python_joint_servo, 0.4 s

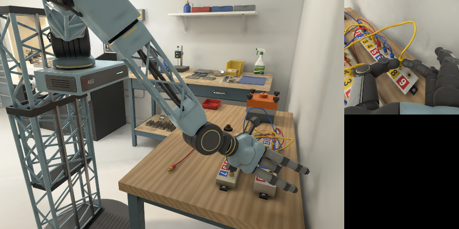R joints 50 69 36 103 97 27 -83, 836 -76 964, 69 56 -46, 63 -78 1, 5, tips 0 -17 158, 30 93 177, 0 11 162, -30 93 177. Torso joints 669. Base. Camera 752 -766 1350, -31 88 -35, 94 33 0
arm.servo_j([0.869, 1.197, 0.635, 1.801, 1.692, 0.473, -1.448])
arm.gripper.move(0.005)
arm.move_thumb(0.000, -0.017, 0.158)
arm.move_index(0.030, 0.093, 0.177)
arm.move_middle(0.000, 0.011, 0.162)
arm.move_ring(-0.030, 0.093, 0.177)
torso.move(0.669)
base.move(0.000, 0.000, 0.000)

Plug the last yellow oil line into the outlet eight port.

arm.servo_j([0.865, 1.201, 0.631, 1.793, 1.674, 0.470, -1.421])
arm.gripper.move(0.000)
arm.move_thumb(0.000, -0.008, 0.152)
arm.move_middle(0.000, -0.004, 0.153)
arm.move_ring(-0.030, 0.095, 0.176)
